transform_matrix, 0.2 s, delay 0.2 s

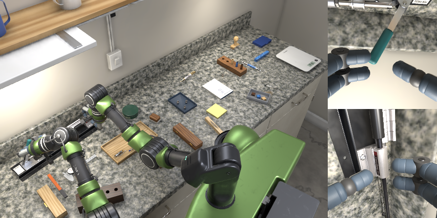R 831 -278 74, 68 -10 -73, 72 -10 69, 21, tips 0 -19 129, 12 19 131, -12 19 131. L 864 17 143, 81 -6 -59, 11 99 6, 25, tips 0 20 129, 12 -21 130, -12 -21 131. Base. Camera -104 412 1206, 42 -58 -70, -81 -58 -1
right matrix: 0.140 0.719 0.680 0.831 0.990 -0.101 -0.097 -0.278 -0.001 0.687 -0.726 0.074; gripper: 0.021; thumb: 0.000 -0.019 0.129; index: 0.012 0.019 0.131; middle: -0.012 0.019 0.131
left matrix: -0.578 0.115 0.808 0.864 0.113 0.992 -0.060 0.017 -0.808 0.057 -0.587 0.143; gripper: 0.025; thumb: 0.000 0.020 0.129; index: 0.012 -0.021 0.130; middle: -0.012 -0.021 0.131
base: 0.000 0.000 0.000

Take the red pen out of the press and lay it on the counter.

right matrix: 0.140 0.719 0.680 0.842 0.990 -0.100 -0.097 -0.225 -0.002 0.687 -0.726 0.071; thumb: 0.000 -0.019 0.130; middle: -0.012 0.020 0.130
left matrix: -0.612 0.060 0.789 0.835 -0.188 0.958 -0.219 0.047 -0.768 -0.282 -0.575 0.165; gripper: 0.027; thumb: 0.000 0.022 0.129
